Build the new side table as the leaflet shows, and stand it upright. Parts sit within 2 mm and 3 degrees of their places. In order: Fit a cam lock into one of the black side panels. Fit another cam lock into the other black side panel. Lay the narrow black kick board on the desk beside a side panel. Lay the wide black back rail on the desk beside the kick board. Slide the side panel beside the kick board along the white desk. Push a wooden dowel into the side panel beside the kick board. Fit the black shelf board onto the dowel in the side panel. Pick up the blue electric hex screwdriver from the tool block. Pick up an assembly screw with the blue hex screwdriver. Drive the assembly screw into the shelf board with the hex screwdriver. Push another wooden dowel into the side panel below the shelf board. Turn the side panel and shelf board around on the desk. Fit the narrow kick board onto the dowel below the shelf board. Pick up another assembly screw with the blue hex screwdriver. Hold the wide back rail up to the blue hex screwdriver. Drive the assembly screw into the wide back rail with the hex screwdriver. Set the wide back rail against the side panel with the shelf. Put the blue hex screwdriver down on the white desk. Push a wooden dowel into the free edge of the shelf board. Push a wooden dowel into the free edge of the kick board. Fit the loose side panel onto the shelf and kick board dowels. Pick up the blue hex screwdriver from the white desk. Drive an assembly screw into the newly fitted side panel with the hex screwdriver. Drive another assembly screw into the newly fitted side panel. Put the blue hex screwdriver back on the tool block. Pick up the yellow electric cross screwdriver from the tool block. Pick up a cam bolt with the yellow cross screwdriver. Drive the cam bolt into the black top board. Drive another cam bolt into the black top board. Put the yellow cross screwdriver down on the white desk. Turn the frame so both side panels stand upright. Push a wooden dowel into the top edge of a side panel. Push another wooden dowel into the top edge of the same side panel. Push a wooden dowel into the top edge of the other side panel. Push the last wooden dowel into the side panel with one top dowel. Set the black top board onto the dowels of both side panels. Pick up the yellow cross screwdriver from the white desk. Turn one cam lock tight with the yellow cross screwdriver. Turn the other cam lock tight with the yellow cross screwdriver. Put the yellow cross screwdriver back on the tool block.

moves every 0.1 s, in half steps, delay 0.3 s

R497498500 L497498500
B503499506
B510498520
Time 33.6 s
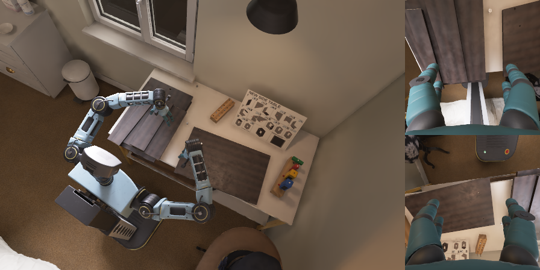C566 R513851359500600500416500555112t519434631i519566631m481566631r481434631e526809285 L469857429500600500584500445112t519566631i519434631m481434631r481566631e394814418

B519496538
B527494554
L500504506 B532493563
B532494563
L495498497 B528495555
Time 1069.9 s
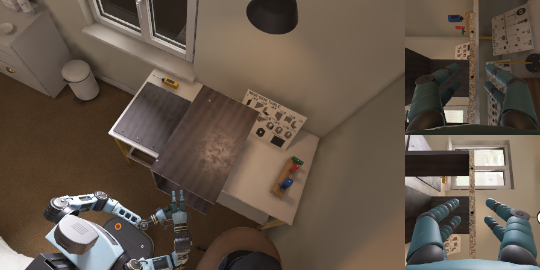C566 R497823306487500599500400500045t519469631i519531631m481530631r481470631e495896232 L496928307588500548500600500045t519530631i519470631m481469631r481531631e379908313

hold
R505500509 L505500509
R508500522 L509498524
R511498532 L514498532
R514498535 L514498535
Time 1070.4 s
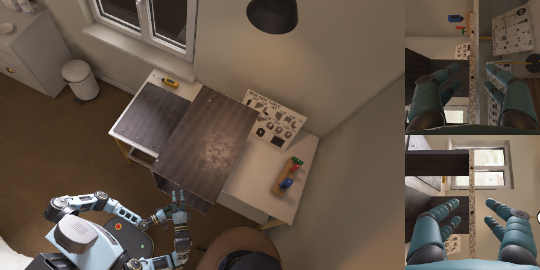C566 R497823306487500599500400500045t519469631i519531631m481530631r481470631e495896232 L496928307588500548500600500045t519530631i519470631m481469631r481531631e380908312

R514498535 L515498534
R514500535 L515498534
R514498535 L515498534
R514498535 L515498534
R513500534 L515498534
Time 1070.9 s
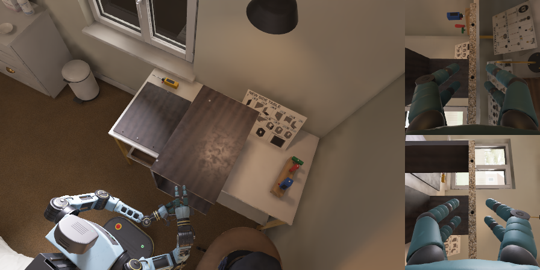C566 R500823313487500599500400500045t519469631i519531631m481530631r481470631e496895234 L499928314588500548500600500045t519530631i519470631m481469631r481531631e382907314

R511500532500500500500 L514498532
R508500522 L509498524
hold
hold
hold
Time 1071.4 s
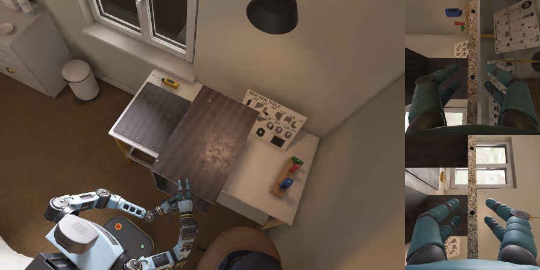C566 R503824320487500599500400500045t519469631i519531631m481530631r481470631e497893237 L502928321588500548500600500045t519530631i519470631m481469631r481531631e384905315

Rt500505500i500495500m500495500r500505500 Lt500494500i500505500m500505500r500494500
R497498500
Rt500505500i500495500m500495500r500505500 Lt500494500i500505500m500505500r500494500
Rt500505500i500495500m500494500r500505500 Lt500494500i500505500m500505500r500494500
Rt500505500i500495500m500494500r500505500 Lt500494500i500505500m500505500r500494500
Rt500505500i500495500m500494500r500505500 Lt500494500i500505500m500505500r500494500
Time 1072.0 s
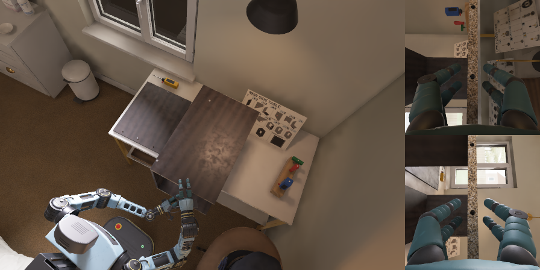C566 R504824321487500599500400500037t519474631i519527631m481527631r481473631e497892238 L503928322588500548500600500036t519525631i519473631m481473631r481526631e384904316

Rt500505500i500495500m500494500r500505500 Lt500494500i500505500m500504500r500494500
Rt500505500i500495500m500494500r500505500 Lt500494500i500505500m500504500r500494500
Rt500505500i500495500m500494500r500505500 Lt500494500i500505500m500504500r500494500
Rt500505500i500495500m500494500r500505500 Lt500494500i500505500m500504500r500494500
Rt500505500i500495500m500494500r500505500 Lt500500499i500505500m500504501r500494500
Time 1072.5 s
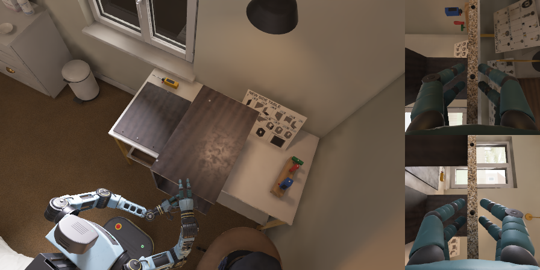C566 R504824321487500599500400500023t519481631i519520631m481519631r481480631e497892238 L503928322588500548500600500020t519516631i519480631m481479631r481518631e384904316

Rt500505500i500495500m500499499r500505500 Li500505500m500504500r500499499
Rt500500499i500495500m500500499r500505500 Li500501500m500505500r500500499
Rt500515492i500478489m500475487r500522489 Lm500506500
Rt500529482i500460470m500456468r500540470 Li500503499m500501500r500497499
Rt500537471i500451450m500449449r500549450 Lt500484493i500526487m500523488r500474487
Rt500536473i500452452m500450450r500548452 Lt500470482i500543468m500541469r500456468
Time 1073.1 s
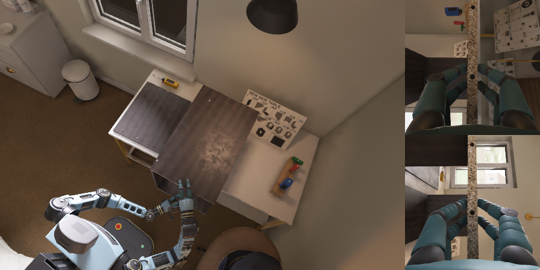C566 R504824321487500599500400500012t519486632i519514632m481515632r481486632e497892238 L503928322588500548500600500013t519515631i519486632m481485631r481514632e384904316

Lt500463472i500550450m500549451r500450449
Lt500464473
Rr500547452 Lt500465474r500451450
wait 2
R497490500498500501500 L493490495498500501500
R496480501497500503500 L489480491497500503500
R495470504495500504500 L486470486495500504500
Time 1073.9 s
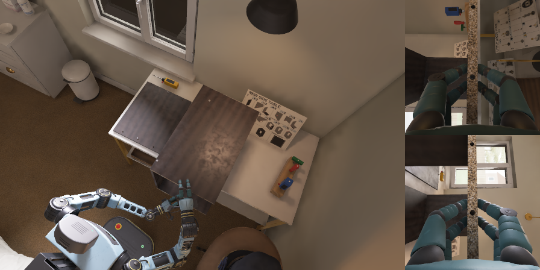C566 R504824321487500599500400500007t519488630i519512631m481512631r481488631e497893238 L503928322588500548500600500007t519512629i519488631m481488631r481512631e385904316

R495458507495500504500 L480458480494500502500
R494446505493500504500 L474446472493502504500e479504518
R493438504491500505500 L469436463491502502500e477504519
R491432505490500506500 L467428460490502503500e479502518
R492428506490502506500 L465424459488502505500
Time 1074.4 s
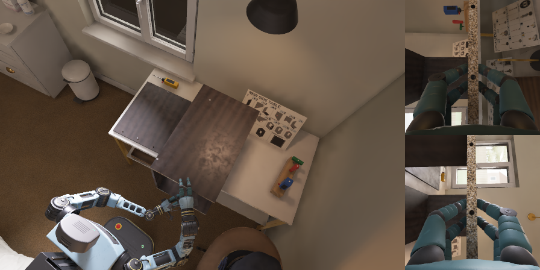C566 R504821323487503599502400503007t519488630i519511630m481511631r481488631e499889239 L502925321587503548498600497007t519512630i519489631m481489630r481512631e383905317

R492426509491502508500 L465422461488504505500
R492428509491504508500t500536474m500451451r500548451 L464420460488504505500
R494424508489504509500 L464420460488504505500
R492424506488504507500 L462418458488506505500e496496511
R494424505488504507500 L462420458488506505500e500494513
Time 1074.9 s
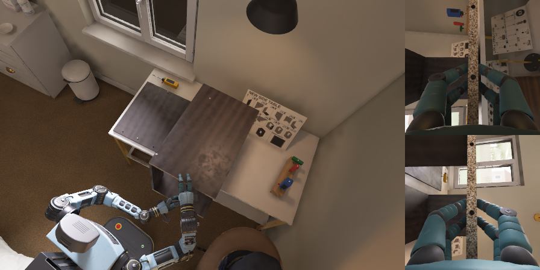C566 R503809325488510599506401511007t519488630i519511630m481511631r481488631e504876245 L497913316588511547494599489007t519512630i519489631m481489630r481512631e378906320

R492428506490504506500 L461420460488506505500
R494430505491506508500 L459420461487506506500
R494430505491508508500 L459420461487508506500
R495432504491508508500 L459420461488510507500
R497434503491508508500 L458420462490510506500
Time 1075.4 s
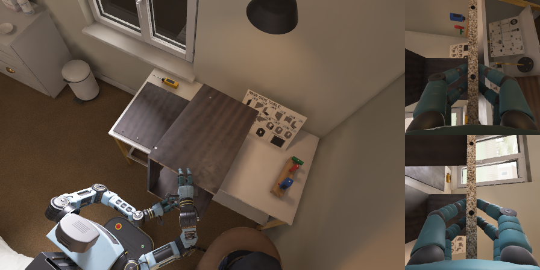C566 R503797328490519598511403520007t519487630i519511630m481511631r481487631e506860251 L491899309588519543489598481007t519512630i519489631m481489630r481512631e377905322

R498436501491510508500 L456422464490510506500e514486507
R500436500491510508500i500454453r500548449 L456422464488510505500e516486507
R500440497491512508500 L456426466490512506500
R502444496492512509500t500537473m500452450r500548451 L457428468490512506500
R503448495492512509500 L459434469490512506500
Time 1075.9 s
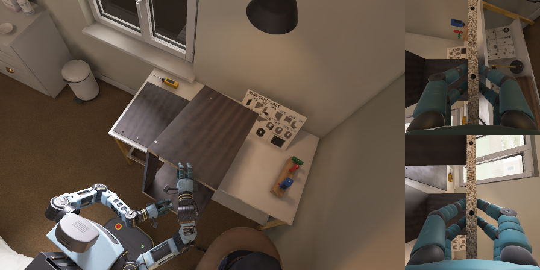C566 R503786331493527596516405528007t519487630i519511630m481511631r481488631e505845255 L485885304589527537482595473007t519512630i519489631m481489630r481512631e379904322

R505452493494512508500 L461436472491512505500
R505454491495512507500 L463442474493512504500
R505458491495512507500 L464446476493510504500
R505462488495510507500 L466452479493510504500
R504466486497510505500 L468456480495510504500
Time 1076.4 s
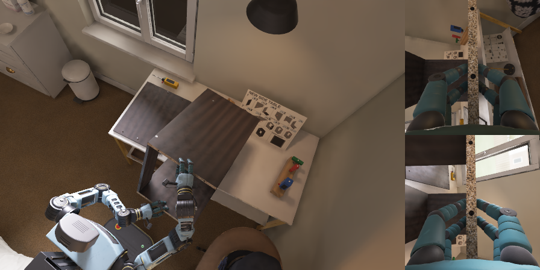C566 R503778333496534594523409534007t519487630i519511630m481511631r481488631e501832257 L479874299589534530476591467007t519512630i519489631m481489630r481512631e384902322

R504470486498510504500 L472462482497510503500
R504474486498508504500 L474466485497508503500
R504476486498508504500 L477470485
R504478486 L478472487497506500500
hold
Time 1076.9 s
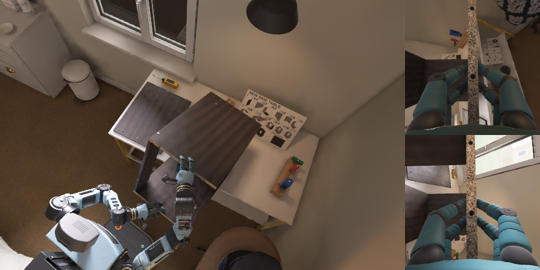C566 R503773334499538593528411536007t519487630i519511630m481511631r481488631e497824258 L475867297589538524472589465007t519512630i519488631m481489630r481512631e387900321

hold
hold
hold
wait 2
Le494496508
hold
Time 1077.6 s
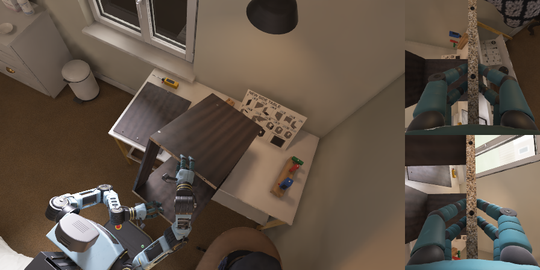C566 R504772334500539592529412537007t519487630i519511630m481511631r481488631e496822258 L473864296589539522470588463007t519512630i519489631m481489630r481512631e389899320

Re506496500 Le486492509
Re508498501 Le484492506
Re510498499 L488490492e481488505
Re512498498 Le478488505
Re512498498 Le477486506
Re513496497 Le474484506
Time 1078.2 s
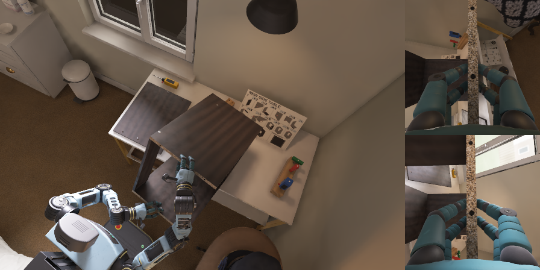C566 R504771334500539592529412537007t519487630i519511630m481511631r481488631e496822258 L473864296589539522470588464007t519512630i519489631m481489630r481512631e388897321

Re513496497 Le472482508
Re515496496 Le470480507
Re515496496 L488492492e470478507
Re515496496 Le467474507
Re516496494 Le464472507
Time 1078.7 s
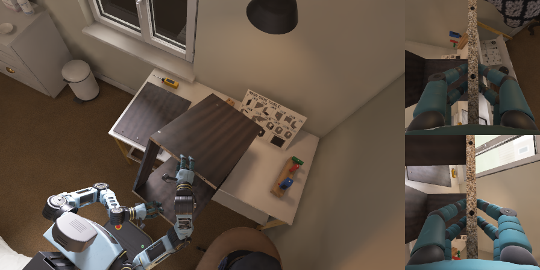C566 R504771334501539592529412537007t519487630i519511630m481511631r481488631e499822258 L473864296589539522470588464007t519512630i519489631m481489630r481512631e384895322

Re515494493 Le464468507
R501490486e514494491 Le461466507
Re514494491 Le461464507
Re512492490 Le461462507
Re511492488 Le461460507
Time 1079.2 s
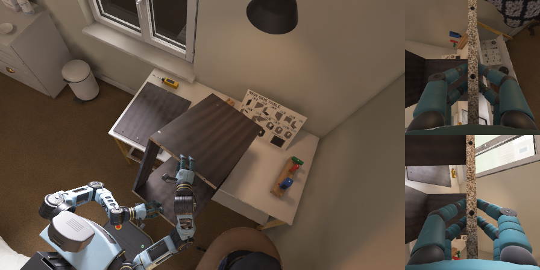C566 R504771334501539592529412537007t519487630i519511630m481511631r481488631e502822257 L473864296589539522470588464007t519512630i519489631m481489630r481512631e378889322

Re510492487 Le463458505
Re510490487 Le463456505
Re508490485 Le464456504
Re507490484 Le464456504
Re506490482 Le467454504
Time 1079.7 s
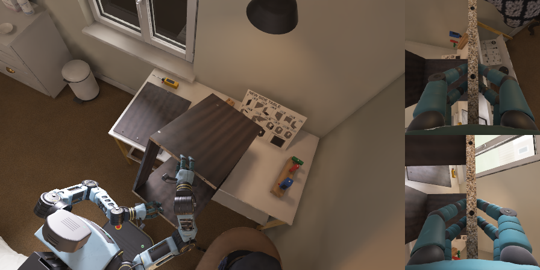C566 R504772334501539592529412537007t519487630i519511630m481511631r481488631e505821255 L473864296589539522470588464007t519512630i519489631m481489630r481512631e371882322

Re504488483 Le467454504
Re503488482 Le469452503
Re503488482 Le470452502
Re502488480 Le471450503
Re500486479 Le473450502
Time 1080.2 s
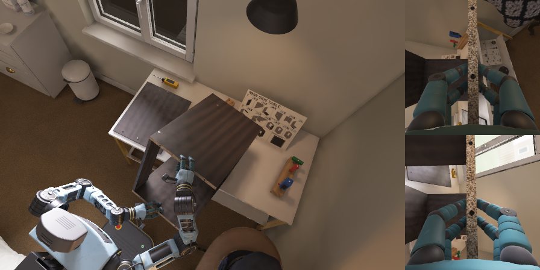C566 R504772334500539592529412537007t519487630i519511630m481511631r481488631e506820252 L473864296589539522470588464007t519512630i519489631m481489630r481512631e365873322

Re499486480 Le474450501
Re498486478 Le474450501
Re498484478 Le477450501
Re496484477 Le477450501
Re496482477 Le479450500
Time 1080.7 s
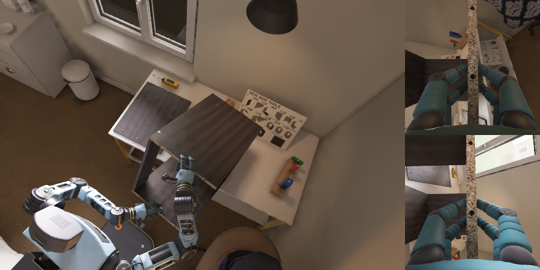C566 R504772334501539592529412537007t519487630i519511630m481511631r481488631e506818248 L473864296589539522470588464007t519512630i519489631m481489630r481512631e361864321

Re494482477 Le482448500
Re494482477 Le483448499
Re492480475 Le483448499
Re492480475 Le485448497
Re489478475 Le485448497
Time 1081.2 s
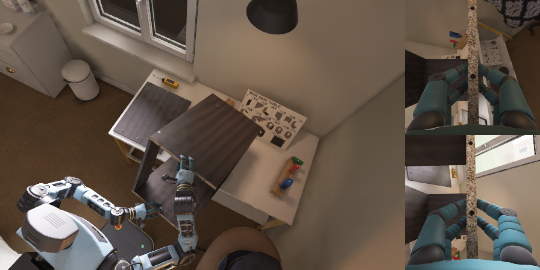C566 R504772334500539592530412537007t519487630i519511630m481511631r481488631e505816243 L473864296589539522470588464007t519512630i519489631m481489630r481512631e357854319

Re489478475 Le486448496
Re489476475 Le488448495
Re488476473 Le491448495
R504488486e487474475 L489490493e491448495
Re488476476 Le492452496
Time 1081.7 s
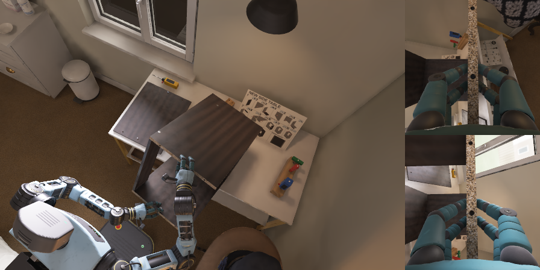C566 R504772334500539592530412537007t519487630i519511630m481511631r481488631e503812238 L473864296589539522470588464007t519512630i519489631m481489630r481512631e355844317

Re489478481 Le492458496
Re490480482 Le493462498
Re493480485 Le494466500
Re493480485 Le494468500
Re494482490 Le496472501
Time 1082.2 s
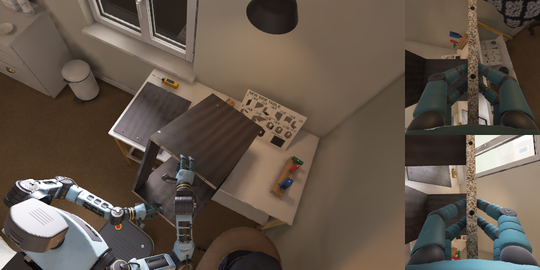C566 R504771334500539592530412537007t519487630i519511630m481511631r481488631e500808233 L473864296589539522470588464007t519512630i519489631m481489630r481512631e354834314

Re495484491 Le496476501
Re496486493 Le496478501
hold
Re497488497 Le495484504
R503488487
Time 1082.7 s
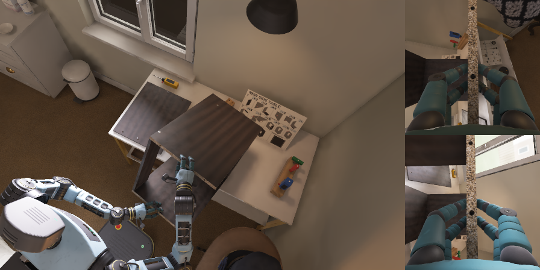C566 R504771334500539592530412537007t519487630i519511630m481511631r481488631e498805229 L473864296589539522470588464007t519512630i519489631m481489630r481512631e354829312

hold
hold
hold
B501501499
B508506493
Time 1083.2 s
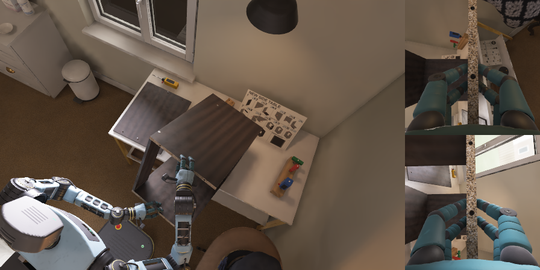C566 R504771334500539592530412537007t519487630i519511630m481511631r481488631e497804228 L473864296589539522470588464007t519512630i519489631m481489630r481512631e354826311

B518514484
R505488493500504500500 B524519478
B521517481
hold
R517492486
B501500500
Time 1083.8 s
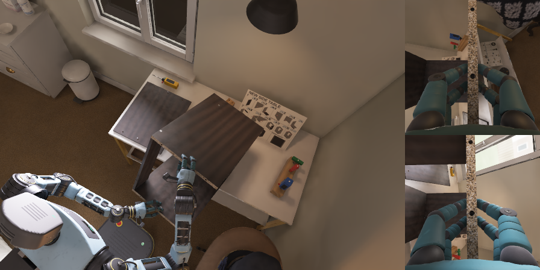C566 R505771335503538592531412535007t519487630i519511630m481511631r481488631e496804232 L473863298590539519469588465007t519512630i519489631m481489630r481512631e356826320

B502501498
L499496498500502500500 B503502497
L495496507 B503503496
B505504496
B506505495
